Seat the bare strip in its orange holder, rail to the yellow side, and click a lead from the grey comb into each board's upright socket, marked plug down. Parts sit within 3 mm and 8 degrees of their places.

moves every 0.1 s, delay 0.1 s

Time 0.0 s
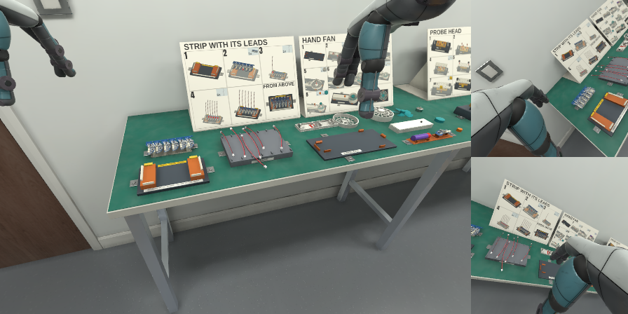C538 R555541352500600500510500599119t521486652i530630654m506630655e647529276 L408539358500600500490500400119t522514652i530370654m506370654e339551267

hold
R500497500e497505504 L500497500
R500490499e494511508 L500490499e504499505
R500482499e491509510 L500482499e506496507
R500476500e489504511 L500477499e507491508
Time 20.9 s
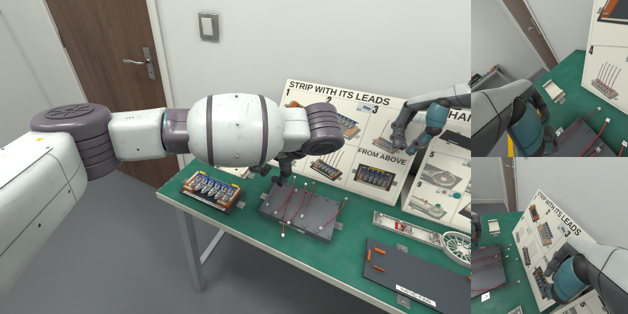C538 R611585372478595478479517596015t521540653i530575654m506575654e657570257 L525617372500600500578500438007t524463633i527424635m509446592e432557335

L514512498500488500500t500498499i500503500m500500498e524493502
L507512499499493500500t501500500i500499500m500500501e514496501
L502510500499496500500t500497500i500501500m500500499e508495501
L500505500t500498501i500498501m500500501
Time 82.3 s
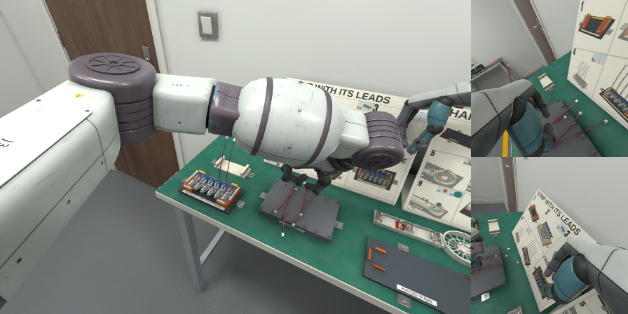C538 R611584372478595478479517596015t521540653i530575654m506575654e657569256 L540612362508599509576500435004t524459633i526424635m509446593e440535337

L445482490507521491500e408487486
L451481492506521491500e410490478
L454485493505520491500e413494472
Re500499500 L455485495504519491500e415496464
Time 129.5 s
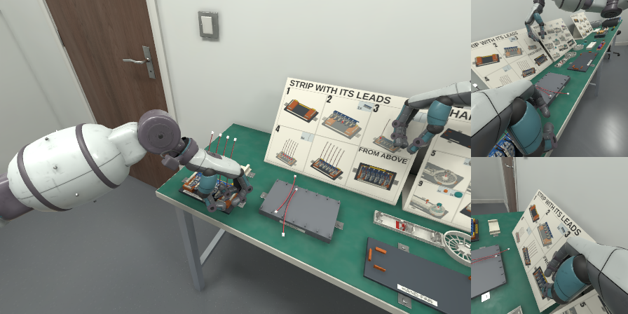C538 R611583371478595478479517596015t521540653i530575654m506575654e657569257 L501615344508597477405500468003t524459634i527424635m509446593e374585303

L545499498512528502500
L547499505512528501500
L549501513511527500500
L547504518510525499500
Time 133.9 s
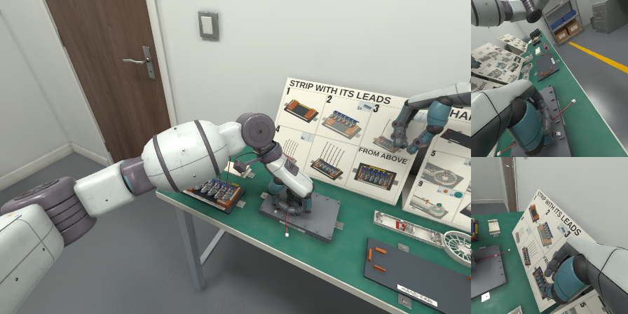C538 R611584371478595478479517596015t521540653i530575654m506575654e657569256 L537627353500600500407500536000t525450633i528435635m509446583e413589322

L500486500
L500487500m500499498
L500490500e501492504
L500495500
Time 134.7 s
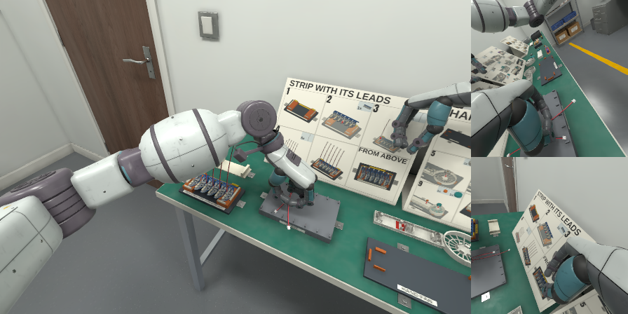C538 R611584371478595478479517596015t521540653i530575654m506575654e657569256 L537620353500600500407500536000t525450633i528435635m509444579e413586323

L497484500497497503500
L493471499494492506500
L484461497489484509500
L476457496486477510500e484473504
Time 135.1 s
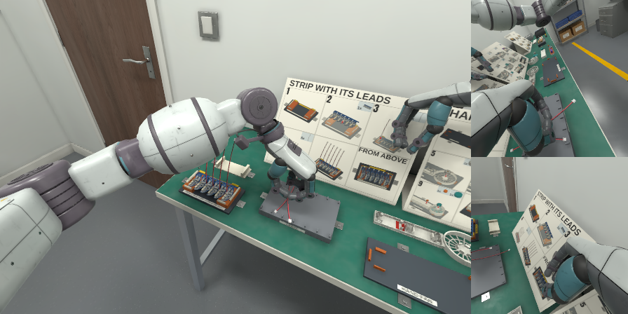C538 R611584371478595478479517596015t521540653i530575654m506575654e657569256 L533609352492599490403495524000t525450633i528435635m509444579e412580325

L472460496484474509500e478475501
L471465496483474508500
L471469498482474507500
L471472501482474505500
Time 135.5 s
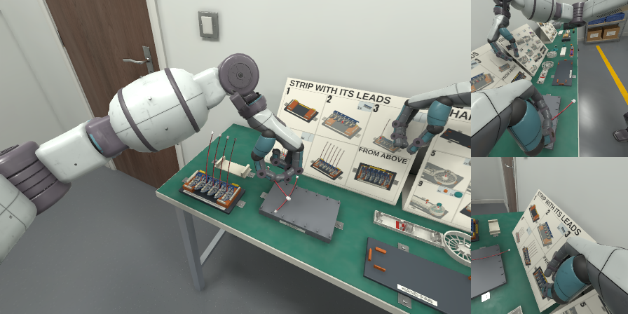C538 R611583371478595478479517596015t521540653i530575654m506575654e657569256 L521593349490592463402485488000t525450633i528435635m509444579e402571324

L468476504482474503500
L465481506482474501500
L464485510482474499500e462497480
L463490512482474498500e461498477
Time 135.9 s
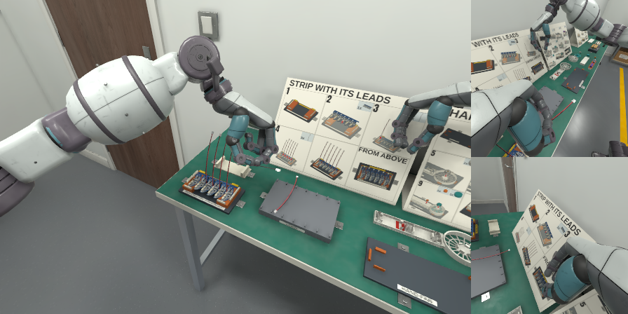C538 R611583371478595478479517596015t521540653i530575654m506575654e657569256 L507584351507579440413475457000t525450633i528435635m509444579e387569318

L462494515482474496500e461504473
L462498516482474494500e461508469
L462501518483474492500e461508466
L462502518485474491500e461507463
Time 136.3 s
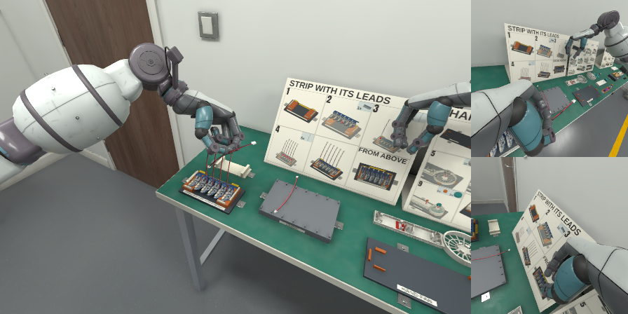C538 R611584371478595478479517596015t521540653i530575654m506575654e657569256 L494582356535563430430468437000t525450633i528435635m509444579e374571309

L462504519486474489500e462508461
L463506521486474488500e465508460
L465509524487474486500e470508461
L472514528489474485500
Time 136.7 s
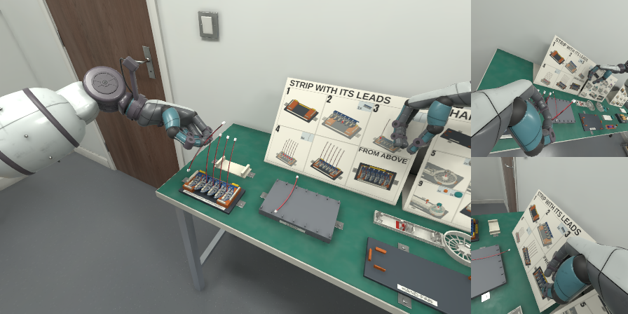C538 R611583371478595478479517596015t521540653i530575654m506575654e657569256 L480582366569540439452463421000t525450633i528435635m509444579e359574293

L484522532490474484500
L495528533492475484500
L504531530494478486500
L508530522496484488500
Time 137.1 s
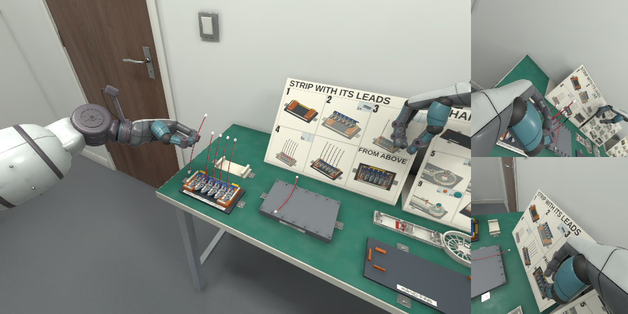C538 R611584371478595478479517596015t521540653i530575654m506575654e657569256 L475592382594513469476459412000t525450633i528435635m509444579e353583280

L508525512498491491500
L504518505499496495500
L503509501
hold
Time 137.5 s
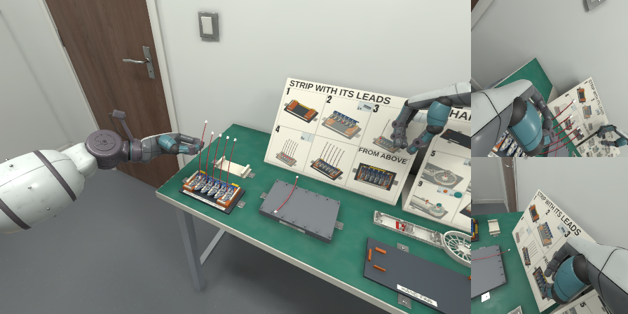C538 R611584371478595478479517596015t521540653i530575654m506575654e657569256 L477600385597504476480459411000t525450633i528435635m509444579e355590278

L501501500
hold
L499501499502499500500
L498500497506499499500e497503494
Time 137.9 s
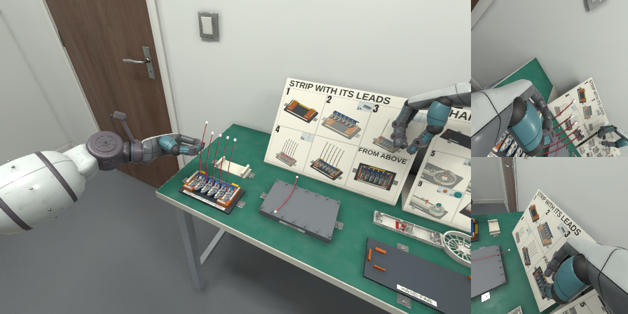C538 R611584371478595478479517596015t521540653i530575654m506575654e657569256 L477600385597504477480460410000t525450633i528435635m509444579e355590278

L497501495510499498500
L496504495512499498500
L497508495511499498500
L498508497507499499500
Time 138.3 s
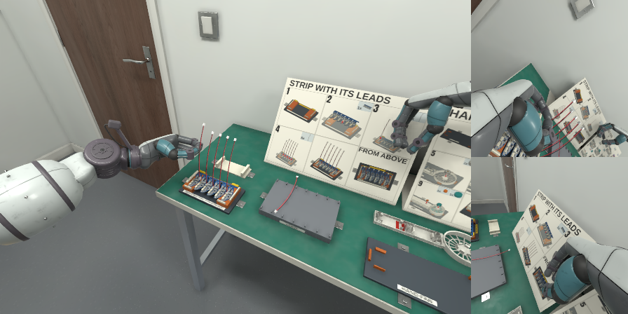C538 R611583371478595478479517596015t521540653i530575654m506575654e657569256 L475601383598506479481475405000t525450633i528435635m509444579e355595273

L500506498
L501502499501500499500
hold
L500500500
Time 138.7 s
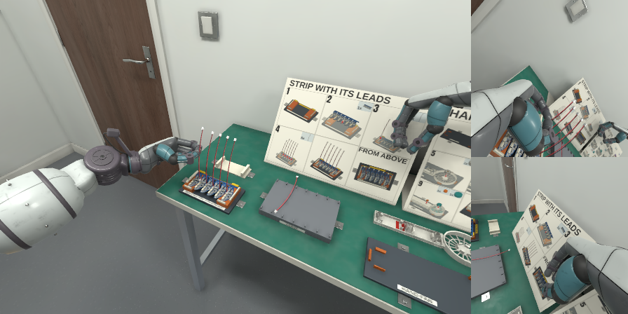C538 R611583371478595478479517596015t521540653i530575654m506575654e657569256 L475603383598506480481478404000t525450633i528435635m509444579e356598272

hold
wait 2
L499501500
hold
L500501500
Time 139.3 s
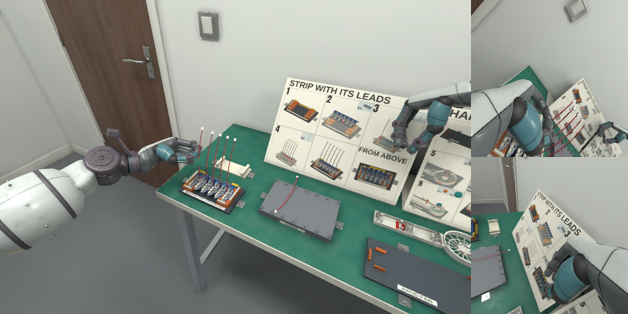C538 R611583371478595478479517596015t521540653i530575654m506575654e657569256 L475603383598506480481478404000t525450633i528435635m509444579e356598272

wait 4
L500501500
hold
L500502500
hold
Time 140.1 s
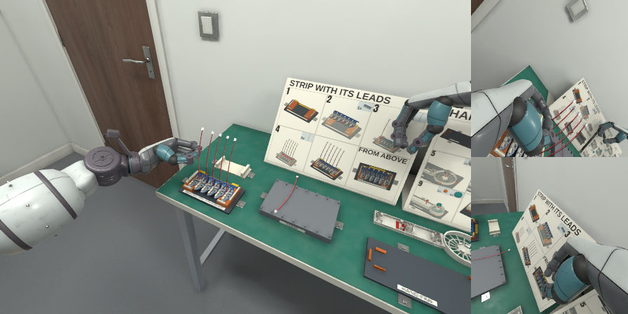C538 R611583371478595478479517596015t521540653i530575654m506575654e657569256 L475603383598506480481478404000t525450633i528435635m509444579e356598272

L500502500
L500502500
L500503500
hold
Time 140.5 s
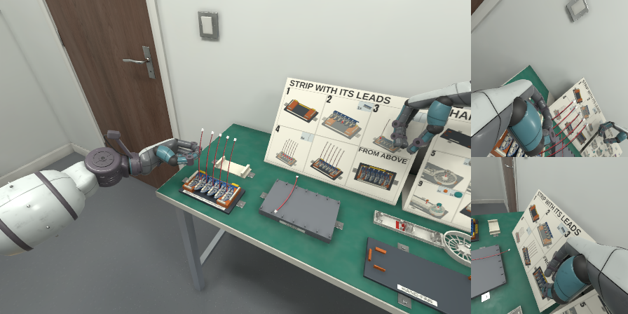C538 R611583371478595478479517596015t521540653i530575654m506575654e657569256 L475604383598506480481478404000t525450633i528435635m509444579e356599272

hold
hold
Lt500498499i500503498
L500501500t499500500i500501500
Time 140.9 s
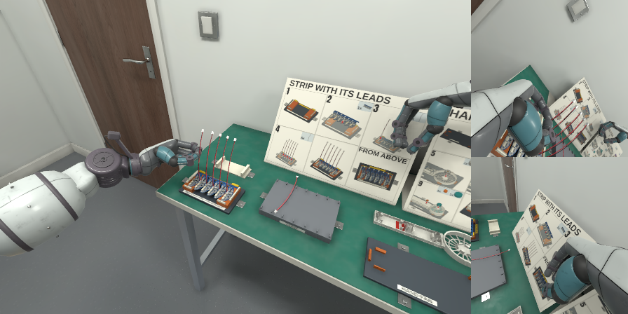C538 R611583371478595478479517596015t521540653i530575654m506575654e657569256 L475605383598506480481478404000t525450633i528435635m509444579e356599272

Lt500501500i500499500
L500501500500500501500
L500499500501500503500t500502500i500498500
L500498500503501506500t500505500i499495500m500501506
